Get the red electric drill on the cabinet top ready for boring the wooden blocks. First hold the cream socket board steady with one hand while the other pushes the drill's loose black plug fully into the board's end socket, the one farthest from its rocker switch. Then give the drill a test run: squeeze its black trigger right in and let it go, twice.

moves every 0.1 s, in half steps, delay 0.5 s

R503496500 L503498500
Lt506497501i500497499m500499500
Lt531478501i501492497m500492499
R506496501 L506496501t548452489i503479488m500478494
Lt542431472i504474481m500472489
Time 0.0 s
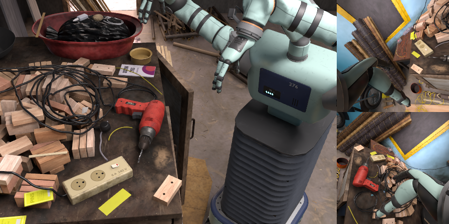C540 R492632534500600500437500422080t513490603i518589604m503590605e513645597 L542630440500600500562500578080t513510603i518411604m503411605e627608440

Lt510425460i504477481m500475486
Lt489446468m500482486
Lt483471482i501494493
Lt488489493i500497496m500495495
Lt493495497m500498498
hold
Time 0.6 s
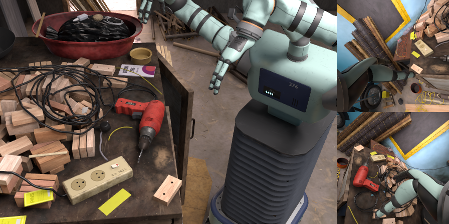C540 R492632534500600500437500422080t513490603i518589604m503590605e513645597 L542630440500600500562500578064t561469595i520393594m503390600e627608441

R503498500 Lt497498500
R500500500 Lt498500501
R497502500500502500500 Lt499500501
R494504502499502498500
R491508501499502498500e494510499
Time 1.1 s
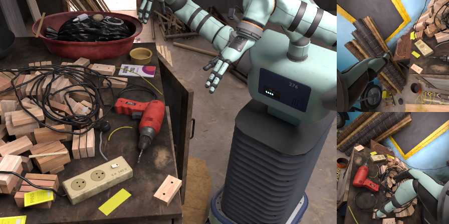C540 R492632534500600500437500422080t513490603i518589604m503590605e513645597 L542630440500600500562500578024t550414562i522382585m503372586e627608441

R490510500499504498500e493512498
R487512499499504496500e496512501
R484518499499504496500e496514501
R482520499498504497500e496514501
R478524496496502495500e493518500
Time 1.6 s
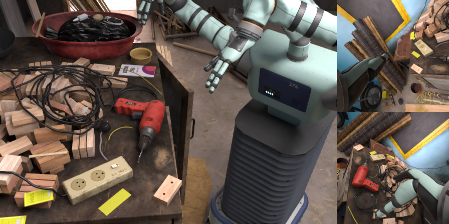C540 R491633534501600500437500423080t513490603i518589604m503590605e513646598 L542630440500600500562500578023t547413563i522382585m503371586e627608441

R476526495498502494500e492520499
R476530490498502494500e490520497
R473534487498502494500e488524494
R473536483496502495500e487524492
R472542478498500494500e486526491
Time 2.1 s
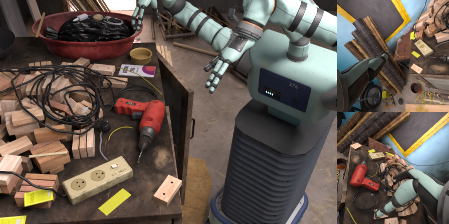C540 R486639534505600498434502425080t513490603i518589604m503590605e512650598 L542630440500600500562500578023t547413563i522382585m503371586e627608440

R473544473498498494500e482526486
R475546466498498494500e479528481
R475546459498496494500e478526476
R477546452499494496500e478524474
R483548446500492497500e476522468
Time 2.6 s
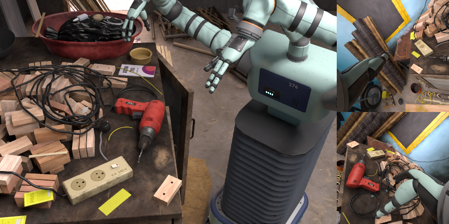C540 R478648531511599496433504426080t513490603i518589604m503590605e509656597 L542630440500600500562500578023t547413563i522382585m503371586e627608440

R488546439502490499500e476518463
R490544435503488500500e475516459
R495540432504488502500e475510456
R501536430504488505500e477504452
R504530430505486506500e478498449
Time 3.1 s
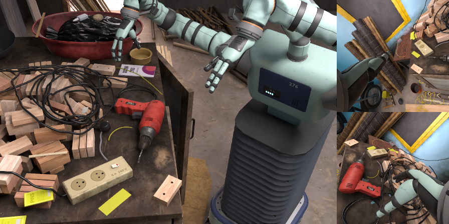C540 R470662520517598495436508424080t513490603i518589604m503590605e504662592 L542630441500600500562500578023t547413563i522382585m503371586e627608440

R505528429506484508500e480494448
R507522431505484511500e483484450
R508520437508486514500e486480453
R509512444509486516500e490474455
R509508451509486516500e494472458 Le496502498
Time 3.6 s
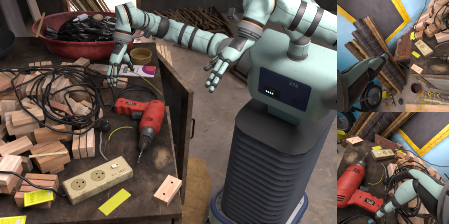C540 R467674502517599501445510417080t513490603i518589604m503590605e497664580 L542630441500600500562500578023t547413563i522382585m503371586e627607441

R507502458509488519500e497466462 Le496504498
R503500463510490520500e502466466
R500496470510490520500e504464468
R498494477510492520500e507462475
R495490484507492520500e507464480
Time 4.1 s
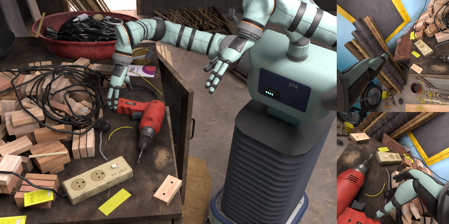C540 R468681484506599511456513411080t513490603i518589604m503590605e493659567 L542630440500600500562500578023t547413563i522382585m503371586e627608441

R493486490507494520500e509466481
R491484494509496519500e510466483
R490484497507496517500e509470486
R490484500506496515500e510472490
R490484503505498514500e509478491
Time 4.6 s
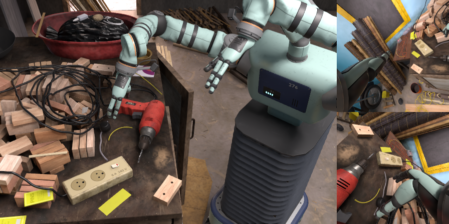C540 R467682475486597521463514408080t513490603i518589604m503590605e494649559 L542630440500600500562500578023t547413563i522382585m503371586e627608441

R491484504504498512500e507482492
R494486505505498511500e507484492
R496488505503500508500e506486491
R497488502502500506500e504490495
hold
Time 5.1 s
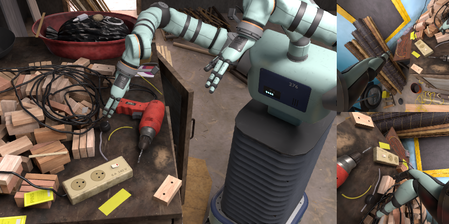C540 R463679473469591526465515407080t513490603i518589604m503590605e497640556 L542630440500600500562500578023t547413563i522382585m503371586e627608441

hold
L503498500
hold
hold
hold
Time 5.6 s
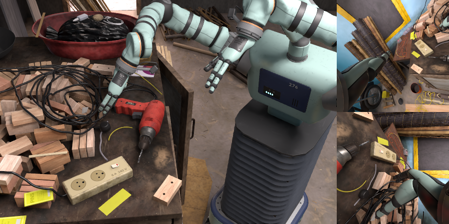C540 R460676474461588529465515408080t513490603i518589604m503590605e499635556 L542630440500600500562500578023t547413563i522382585m503371586e627608441

R504496502
R503502500e495512494 L504502499
R502518499502500499500e484544492 L500518497e490526490
R500538497e475576489 L498538494502500499500e485546483
R498550497e471592491 L497550492e487554479
R499552498e472592493 L499552496e490552480
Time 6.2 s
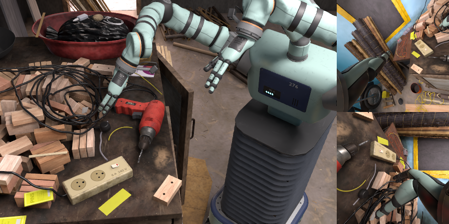C540 R460676474461587529465515408080t513490603i518589604m503590605e499635555 L542630440500600500562500578023t547413563i522382585m503371586e627608441

R503542500e478580494 L504542502e494546485
R508530504e480574493 L510530507e495542489
R509514506e483568490 L511516509498500501500e495538496
R506498505498500501500e487550489 L510500507e495526504
R505490504e493524490 L506494505
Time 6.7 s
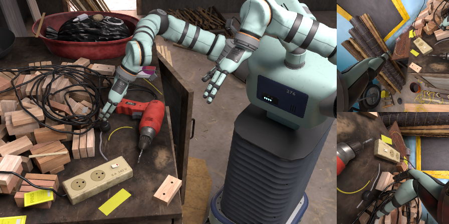C540 R459684474462588530465516408080t513490603i518589604m503590605e494650554 L541639439501600501562499578023t547413563i522382585m503371586e625616437

L505494504
R504496502
hold
hold
Re503488498
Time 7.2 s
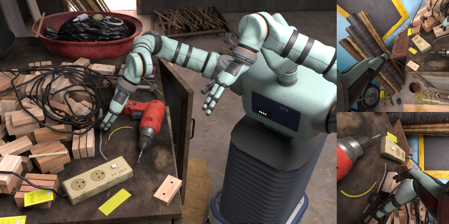C540 R460692474461587529465515408080t513490603i518589604m503590605e490669554 L542647440500600500562500578023t547413563i522382585m503371586e625626435

Re508474501
Re511468502
Re512468503
Re512470499
Re512468496
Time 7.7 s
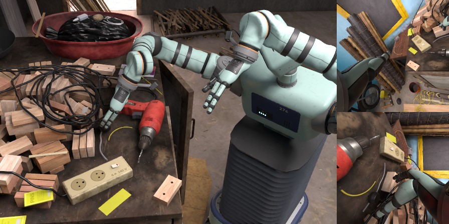C540 R460691474461588529465515408080t513490603i518589604m503590605e489669554 L542646441500600500562500578023t547413563i522382585m503371586e625626436

Re514466495 L503498500
Re515466494
Re515468494
Re519464491
Re522458489
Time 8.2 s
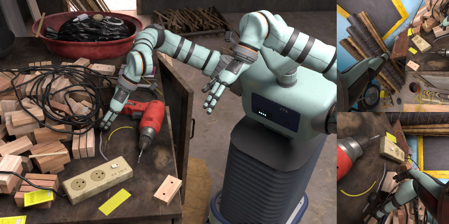C540 R460692474461587529465515408080t513490603i518589604m503590605e493660556 L542646440500600500562500578023t547413563i522382585m503371586e625626436

Re517466490
hold
hold
hold
hold
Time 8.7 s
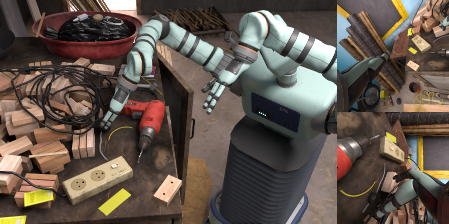C540 R460692474461588529465515407080t513490603i518589604m503590605e497651556 L542646440500600500562500578023t547413563i522382585m503371586e625626436

Rt500501500i500499500m500499500 L499504498500504503500
Rt500506501i500494501m500493500 L494512495500512503500e488524474
Rt500511501i500489501m500488500 L485526489498520504500e480540455
Rt500513501i500487501m500488500 L475538483498526504500e480548448
Rt500506501i500497501m500499500 L469544481499532506500
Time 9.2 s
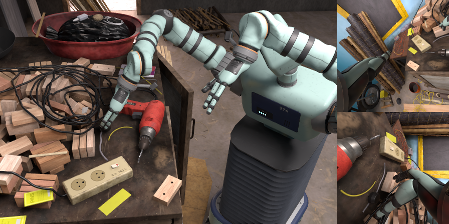C540 R460692474461588529465515408080t513490603i518589604m503590605e500647556 L542646441500600500562500578023t547413563i522382585m503371586e625625436

Rt501524499i500486500m500493500 L467550482499534506500
Rt500503500i500498500m500496500 L467550482498536507500
Rt500499499i500501499 L467550482498536507500
R501502502i500504499m500499500 L467552479498536507500
R499508506501500502500 L466552480500536507500
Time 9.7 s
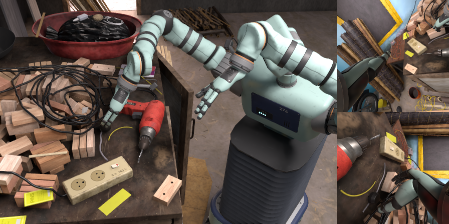C540 R460692474461588529465515408066t513500605i518578606m503579605e500647556 L538652438498600499573502569023t547413563i522382585m503371586e622632428

R494516509501502502500e489516498 L466550480500536507500
R491524511e486524501 L466550480498536507500
R489530513501502502500e486526501 L466552480498536507500
R488532514e486528501 L466552480498536507500
R488528514e487526502 L466550480498536507500
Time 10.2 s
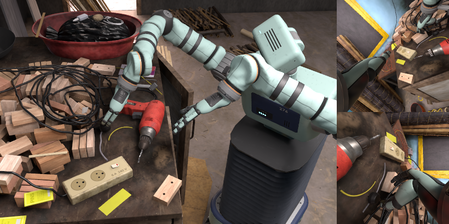C540 R460692474461588529465515408055t513507605i518574606m503574605e500647556 L527667433492600498591508540023t547413563i522382585m503371586e618648415

R489526513e488522501 L466552480499534506500
R493522510e492516499 L463552487499528506500
R493520510501502502500e493514498 L461554494499522506500
R494516509 L457556502498514504500
R495512506500500500500 L455556506
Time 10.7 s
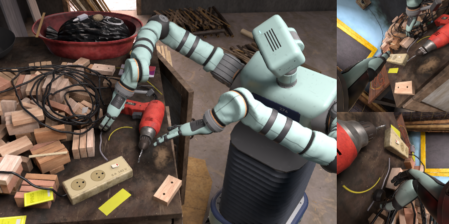C540 R456700477460587530463515408056t513505604i518574605m503574605e496653558 L517682427486599501599514506023t547413563i522382585m503371586e613666409

R499508506 L457550509
R501504504 L461544508
L473532507
L485520506
L495508504
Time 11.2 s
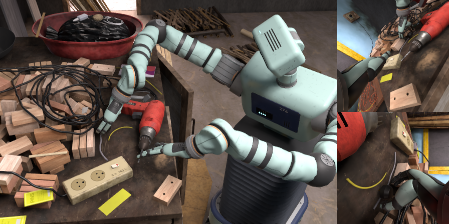C540 R453707480460586531462516409056t513505604i518574605m503574605e495658560 L505698424483598504597517482023t547413563i522382585m503371586e604680411

hold
hold
hold
hold
L506494501
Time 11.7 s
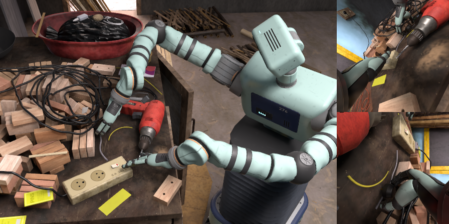C540 R452709481460587531463515408056t513505604i518574605m503574605e494659560 L495709426483598503597517481023t547413563i522382585m503371586e596686418

R506492501 L507492500
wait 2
L504496502
hold
Rt500504500i500496500m500497500
Rt500506500i500495500m500495500 L503500500
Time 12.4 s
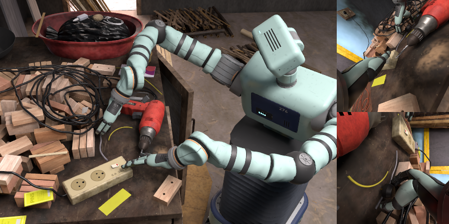C540 R453708481460587531463515408056t513505604i518574605m503574605e495659561 L495709426483598503597518482023t547413563i522382585m503371586e596686417

Rt500506500i500495500m500495500 L502502499
Rt500505500i500495500m500495500 L500506500
Rt500504500i500495500m500495500 L500508500
Rt500504500i500495500m500495500 L500508500
Rt500504500i500495500m500495500 L502506499
Rt500504500i500495500m500495500 L503504500
Rt500504500i500495500m500495500 L504504502
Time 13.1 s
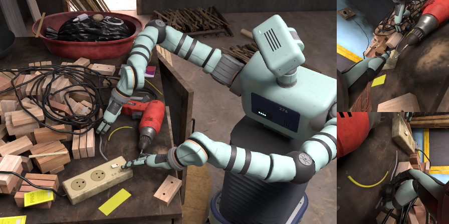C540 R453708481460587531463515408046t513511604i518569605m504569605e495659561 L494710426483598503597518482023t547413563i522382585m503371586e596686418

Rt500504500i500495500m500495500 L504502502
Rt500499500i500501500m500495500 L503502500i501498497m501500500
Rt500501500i500499500m500499500 Li501498497
Rt501514497i500491498m500496498 Li501498496
Rt502526493i499484496m500493497
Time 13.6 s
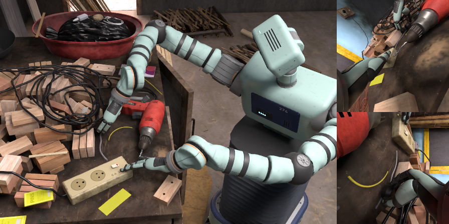C540 R453708481460587531463515408033t513516604i518561605m504562605e495659561 L494712426482598503597518482023t547413563i522382584m503371586e595688418

Rt502524493 Li501498496m500501501
Rt501523493i499484495m500492497 Li501498496m500501502
Rt501523493m501491497 L504498502i500498496
Rt502524493i500483495 Li500499496m500502502
Rt502525492 Li500499496m500503503
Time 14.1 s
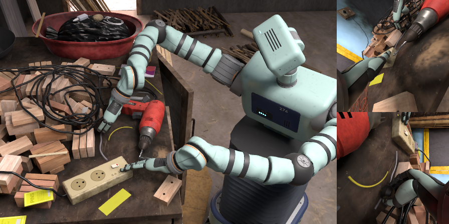C540 R453708481460587531463515408028t513517604i518559605m503558605e495659561 L494713425482598503597518482024t547413563i522380583m504370585e596688418

Li500500498
R504496499t502523493i499486496 Li500501501
R506490498 L504500502
R511480495 L503502500i500501503
R517468490 L504502499i500501502m501503503
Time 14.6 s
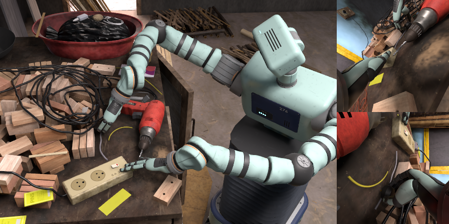C540 R453708481460587531463515408027t513519604i518558605m504558605e495659561 L494713425482598503597518482025t547413563i523379581m504370585e596688418

R519458486 L506504501m501503504
R521448477500498500500t503524492i499485495m500491497 Li499500500m501504504
R516444468498496501500t503527490i498482494m500490496 L503504500i500500501m501504505
R509446454497492502500t504530489i498480493m500489496 L503504500
R499448441497486502500t504531488i499479493 Li500501501m501505506
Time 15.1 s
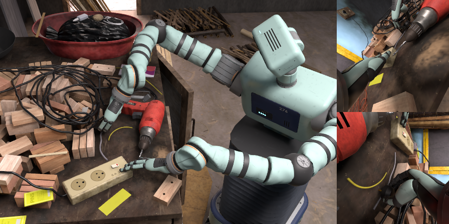C540 R454706480460587531463515408027t513519604i519558605m504558605e495658560 L493713425482598503597519482025t547413563i523380581m503370584e596688418

R489456427496482505500 Li500502502
R483466416493478508500t503531488 Li500503504
R482478411492474506500e501496427 Li500501500
R481486410490472507500t502531488i497477492m500488496 Li500500499m500506506
R478494409490472507500t501513495m500493499 Li500501501
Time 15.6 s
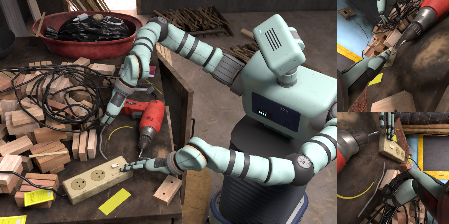C540 R457692470459587528467514407026t513519604i517558605m503557605e496654554 L494714425481598504596519482026t547413563i522379581m504369583e596689418

R478502412490474507500t502511495i499487495 Li500501500
R484504435493482508500t499489507i501502503m500503504 Lm500507507
R494502472496492505500t499491506i500502502m500501503
Rt499494504i499499501m500499502 Li500499499
Rt500502501i499496500m500496500
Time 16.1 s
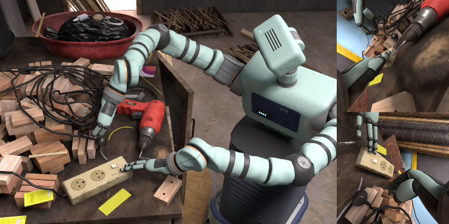C540 R452686446450586512488507401000t514541598i517546603m504546601e496651536 L493714426481598504596520482025t547413563i522379581m504370584e596689418

Rm500496500 L506504501i500501502m501506507
Ri500496500m500499500 Li500501502m501506507
Rt502513495i499492497m500496498 Lm501507508
Rt503525488i499484492m500492496 L503498500500500500500m501508509
Rt505530482i498480488m501489494
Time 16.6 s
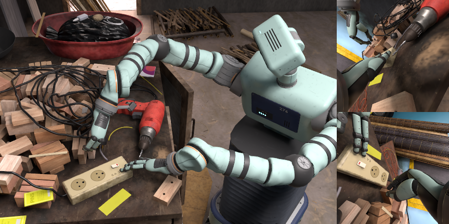C540 R448687435446584503499503400000t512533604i518546605m504545605e496655525 L493714426481598504596520482025t547413563i522379580m503370584e596689418

Rt505528483i499481489m501491495 Lm501508509
Rt506525484i499483490 L506500501
Rt505522485i499485491
Ri499486492 Lm501508508
R504496505498500497500t502512491i501494497m499499498
